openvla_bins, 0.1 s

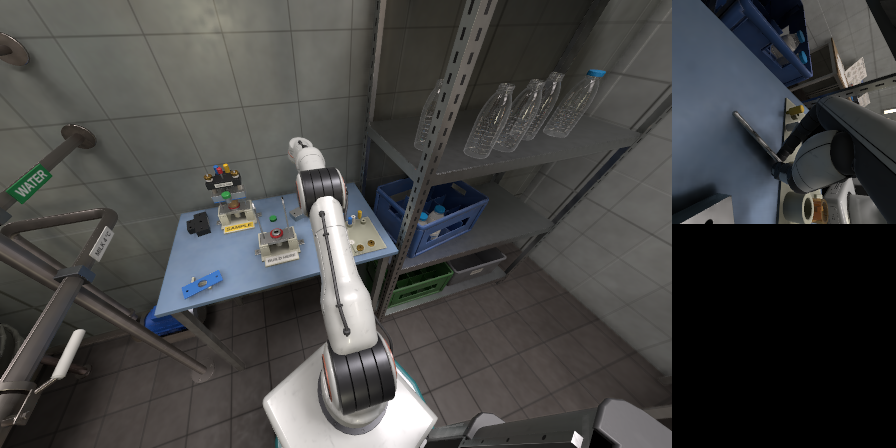R -13 -29 939, -5 94 33, 99 8 -8, 0, tips 22 56 176, 23 80 178, 9 63 96, -14 58 84, -30 58 76. Base. Camera 1461, 0 -71 -70

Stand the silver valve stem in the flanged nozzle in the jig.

129 127 127 128 128 128 0 128 128 128 128 128 128 128 128 127 128 128 127 128 129 126 128 128 128
